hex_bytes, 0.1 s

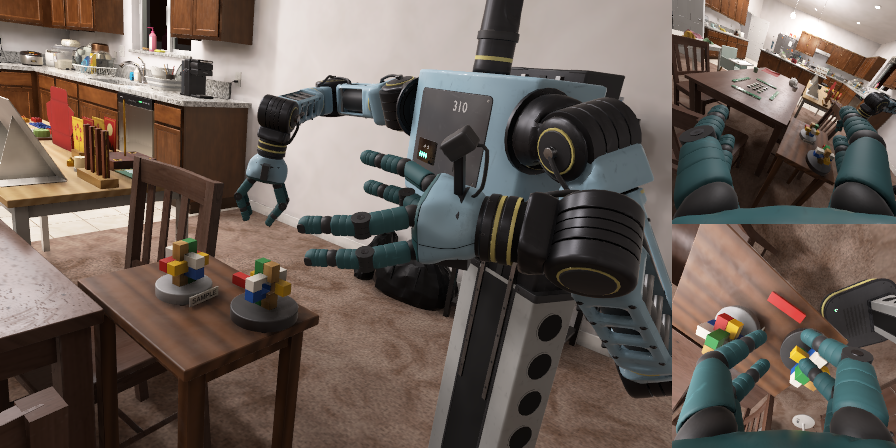R -133 314 1015, -12 99 2, 99 12 -1, 34, tips 18 -25 131, 19 25 131, -19 25 131, -19 -24 131. L 25 126 471, -88 7 47, 42 -36 84, 112, tips 19 66 131, 19 -66 131, -19 -66 131, -19 66 131. Base. Camera 1251, 3 30 95, 99 -11 0

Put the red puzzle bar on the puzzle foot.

8207B88037E1810A28B0A800800800800800800800800800800800800800800800800800800000800800800800800800800800800800800800800800800
